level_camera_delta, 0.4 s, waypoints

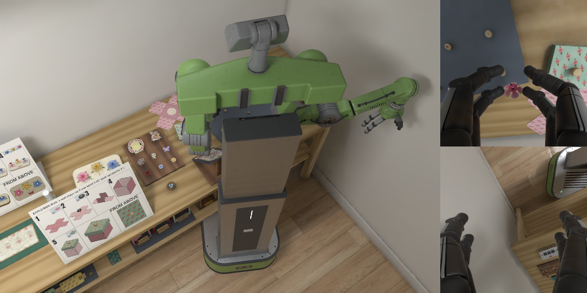R 720 1329 962, 0 100 0, -99 0 -12, 126, tips 18 -74 147, 18 74 147, -18 74 147, -18 -74 147. L -51 1511 1165, 1 100 -1, -93 1 -38, 28, tips 18 22 146, 18 -22 146, -18 -22 147, -18 22 147. Base. Camera 1602, 0 84 54, 100 0 0

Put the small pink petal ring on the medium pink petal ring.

R500500500 L357490541500484501501t500500500i500500500m500502500r500498499 B500500500
